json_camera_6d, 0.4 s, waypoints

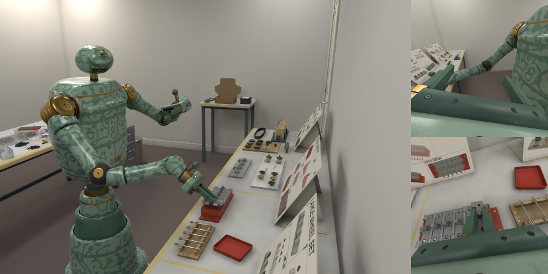R 26 249 1234, 77 63 -9, -33 27 -90, 13. L -206 -110 1473, -42 33 -85, -87 13 48, 110. Base. Camera 1469, -1 -96 -28
{"right": {"position": [0.026, 0.249, 1.234], "rotation": [0.545, -0.727, -0.418, -0.330, 0.272, -0.904], "gripper": 0.013}, "left": {"position": [-0.206, -0.110, 1.473], "rotation": [-0.266, -0.936, -0.231, -0.870, 0.129, 0.476], "gripper": 0.110}, "base": [0.000, 0.000, 0.000]}

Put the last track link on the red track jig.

{"right": {"position": [0.026, 0.259, 1.236], "rotation": [0.544, -0.728, -0.417, -0.330, 0.272, -0.904], "gripper": 0.000}, "left": {"position": [-0.206, -0.110, 1.473], "rotation": [-0.266, -0.936, -0.231, -0.869, 0.130, 0.477], "gripper": 0.110}, "base": [0.000, 0.000, 0.000]}
